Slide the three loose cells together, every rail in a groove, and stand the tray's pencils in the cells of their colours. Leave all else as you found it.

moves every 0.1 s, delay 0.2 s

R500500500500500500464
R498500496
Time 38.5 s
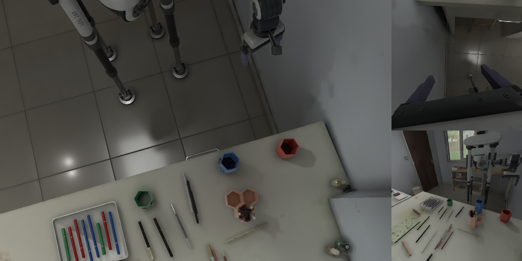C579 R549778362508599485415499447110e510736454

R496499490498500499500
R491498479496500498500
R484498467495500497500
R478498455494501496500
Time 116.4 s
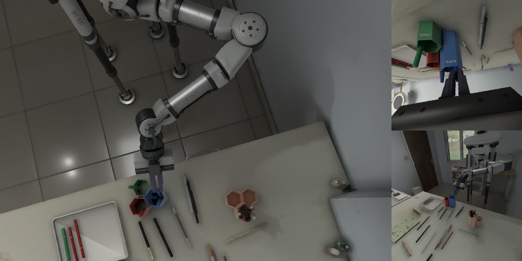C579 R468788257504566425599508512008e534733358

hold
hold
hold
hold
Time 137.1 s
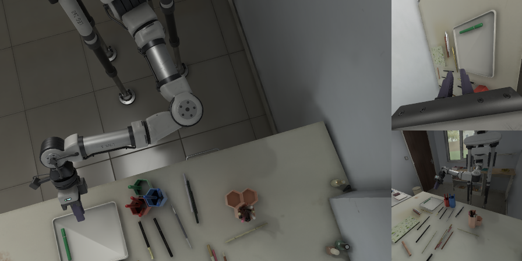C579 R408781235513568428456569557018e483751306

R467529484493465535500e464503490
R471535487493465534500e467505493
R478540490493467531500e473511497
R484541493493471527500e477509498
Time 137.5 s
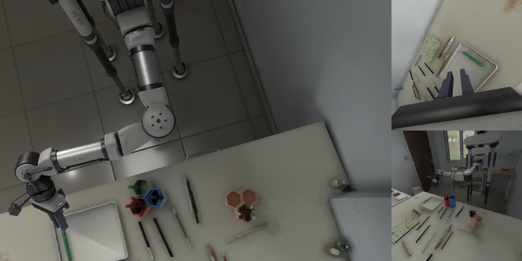C579 R393792228516569430408537515018e467753301

R491532495495479520500e487503499
R495520497496487513500e493503500
R498510499498494507500
hold
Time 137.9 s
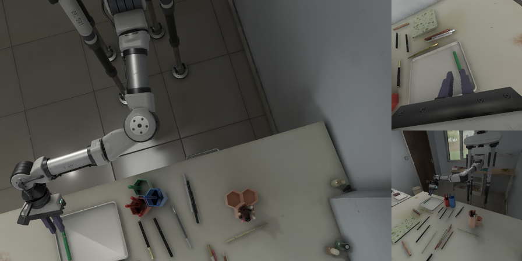C579 R387806226519570431403504478018e459755301

hold
hold
R501505497500499500500
R501511495500497500500
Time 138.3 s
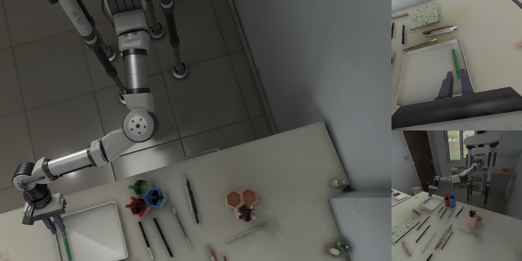C579 R387808226518569430403500475018e459756301

R501517494500497500500e491500499
R501520494500497500500e490495498
R501516495
R500511498
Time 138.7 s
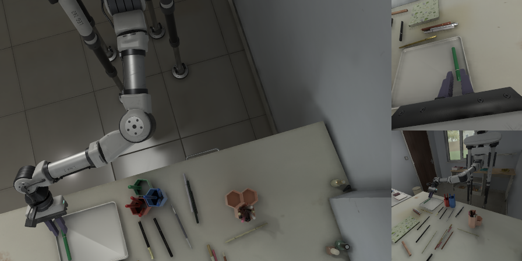C579 R387814223521570431404500471018e456756300

R500505500
hold
hold
R500502500500500500482
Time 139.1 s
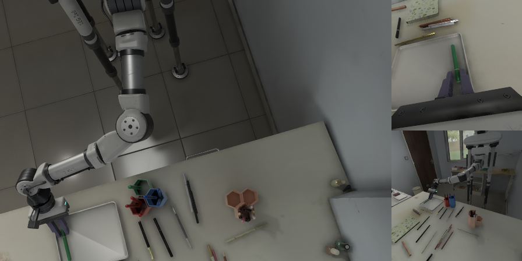C579 R387817223521569431405500470018e455757300

hold
hold
R500503500501500500500
hold
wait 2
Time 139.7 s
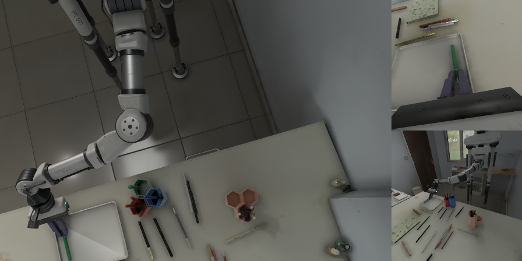C579 R387817223522569431405500470011e455757300

hold
R500497501
R501490501501502498500
R503475501502506494500
R505462502503512490500
R509451505504518485500
R514447508505524479500
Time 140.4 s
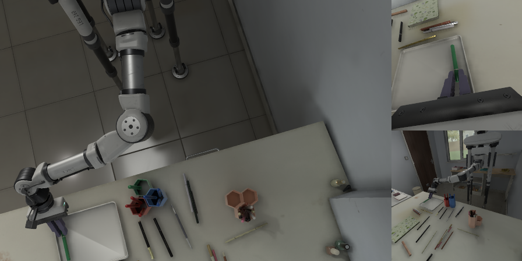C579 R388810223521569431403506476011e458751299

R520447512506529474500
R526451516507531472500
R533457520507533470500
R538463523506534468500
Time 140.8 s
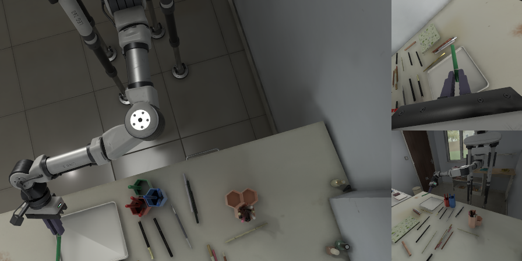C579 R394788227517568429408537513011e470732300

R543470525505535468500e545447528
R546475527505535467500e546452534
R548480529505534467500e551474536
R548483530504534467500e554493538
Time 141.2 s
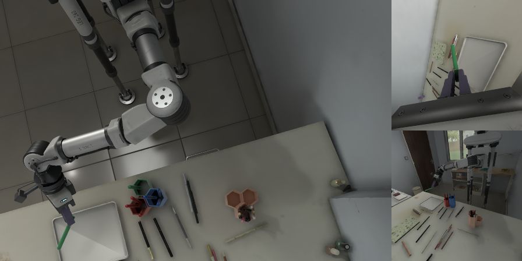C579 R411774237512567427450568554011e489710311

R549486529503534467500e554498543
R549487529503535466500e550499548
R547490528502535465500e548503551
R544494526501535465500e542505552
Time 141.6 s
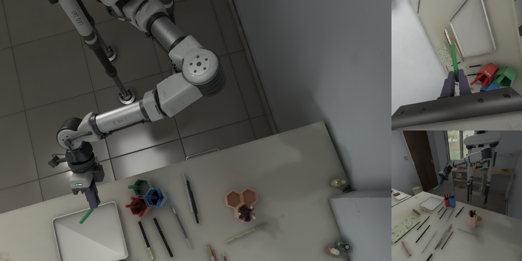C579 R431767249507566425517573566011e511708329

R539499523500535464500e533498551
R534504520500535464500e526498548
R526508516500533466500e519501539
R519511512499529470500e514505529
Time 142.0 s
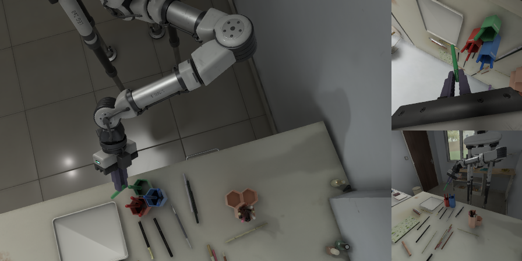C579 R448765260502564423578547541011e526708351

R512510508499522477500e507500518
R507507504499514485500
R503504501500507493500
hold
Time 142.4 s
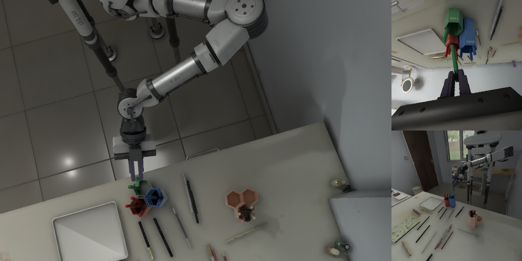C579 R456768265497563423599513507011e530708360

hold
hold
R500504501
R499511501
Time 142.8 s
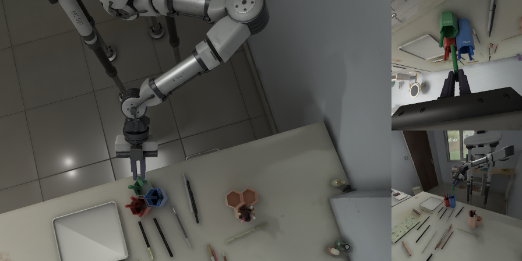C579 R456769265496564423600509503011e530707360

R498523502500500501500
R498533501
R499540501
R500543500
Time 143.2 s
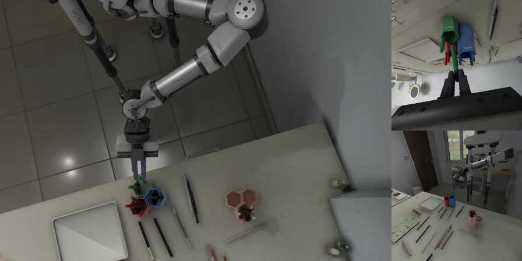C579 R456778265496563423599510503011e531715358

R500539501
R500531501
R500520501
R500511500500500500510
